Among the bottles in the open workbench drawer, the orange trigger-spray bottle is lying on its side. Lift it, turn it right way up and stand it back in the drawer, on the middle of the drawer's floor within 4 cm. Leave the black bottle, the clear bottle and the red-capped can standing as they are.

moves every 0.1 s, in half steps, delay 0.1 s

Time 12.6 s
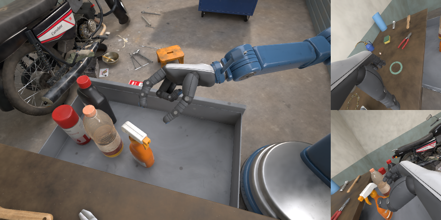C554 R490602330441541430421492561063t521524676i533608678m509610678r486558592l469557582e649605400 L547587238500600499586500551136t521516675i530351677m506351678r482350673l460353646e645546167

R512476510l500500502e499496516
Rl500499502e496500505
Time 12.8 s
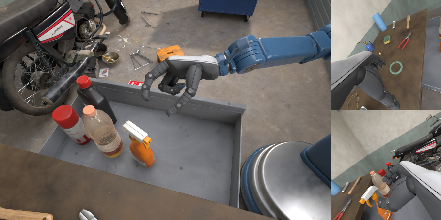C554 R492599332442540430421492561063t521524676i533609678m509609678r486558593l469557583e650604402 L547587238500600499586500551136t521516675i530351677m506351678r482350673l460353646e645547167

Rl501499501
Rl501499501
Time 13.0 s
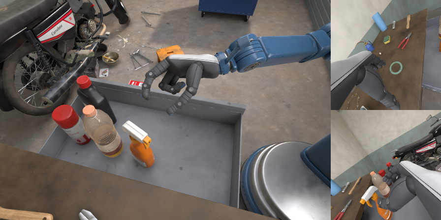C554 R491599332442540429421492561063t521524676i533609678m509609678r486557594l469556584e650604402 L547587238500600499586500551136t521516675i530351677m506351678r482350673l460353646e645547167

hold
hold
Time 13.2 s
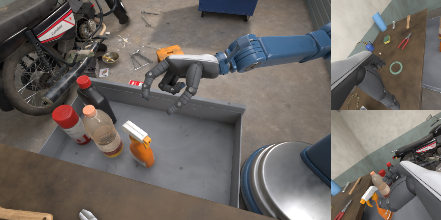C554 R491599332442540429421492561063t521524676i533609678m509609678r486557594l470555584e650604402 L547587238500600499586500551136t521516675i530351677m506351678r482350673l460353646e645547167

hold
hold
